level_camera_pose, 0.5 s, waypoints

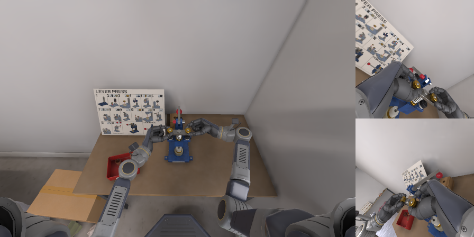R 53 515 377, -94 12 -31, -31 0 95, 11, tips 15 28 125, 15 66 126, 7 44 74, -10 40 66, -21 39 60. L -42 514 374, 90 12 41, 42 0 -91, 12, tips 15 -28 125, 15 -65 127, 6 -44 74, -10 -40 66, -21 -39 59. Base. Head 0 49. Camera 751, 0 75 66, 100 0 0
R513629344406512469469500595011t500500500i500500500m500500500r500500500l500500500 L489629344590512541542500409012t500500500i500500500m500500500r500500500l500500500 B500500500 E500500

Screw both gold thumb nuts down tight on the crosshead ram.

R513629344406512469469500595000t505541479i508460477m500500495r500500495l501501495 L489629343590512541541500409000t506458479i509543475m500500496r500500496l500500497
